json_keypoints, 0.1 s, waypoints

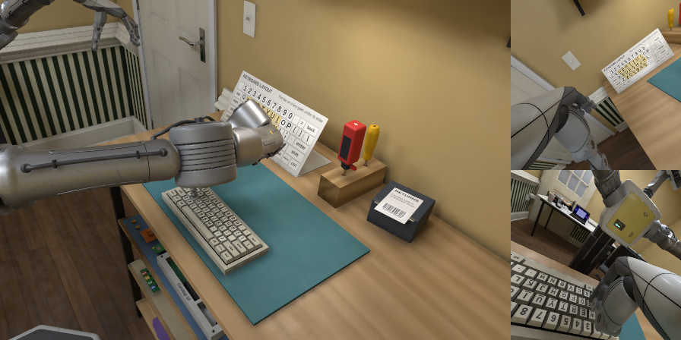R 554 -150 55, -20 5 -98, -94 27 21, 0, tips 22 47 87, 19 51 134, 6 47 81, -11 44 72. L 569 323 292, -1 0 -100, -100 0 1, 104, tips 9 10 133, 25 -112 135, 7 -113 135, -11 -113 131. Base. Camera 195 -836 675, 51 63 -58, 80 -60 5
{"right": {"points": [577.8, -156.5, 172.1, 563.0, -153.0, 52.6, 544.2, -147.5, 56.8], "thumb": [22.5, 47.4, 86.7], "index": [18.8, 50.9, 134.3], "middle": [6.4, 47.1, 80.7], "ring": [-10.7, 43.6, 71.6]}, "left": {"points": [570.0, 323.2, 412.1, 507.5, 322.9, 292.5, 631.2, 323.0, 291.8], "thumb": [8.8, 9.9, 133.1], "index": [24.9, -112.5, 134.8], "middle": [6.5, -112.6, 135.3], "ring": [-11.4, -113.2, 131.3]}, "base": [0.0, 0.0, 0.000]}

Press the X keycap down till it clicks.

{"right": {"points": [566.0, -162.5, 167.5, 552.0, -158.4, 47.9, 533.1, -153.2, 52.0], "thumb": [22.8, 48.0, 86.7], "index": [18.6, 51.8, 135.4], "middle": [6.3, 46.6, 81.1], "ring": [-10.7, 43.2, 71.6]}, "left": {"points": [566.4, 322.2, 414.1, 504.4, 322.0, 294.2, 628.1, 322.2, 294.1]}, "base": [0.1, 0.3, 0.000]}
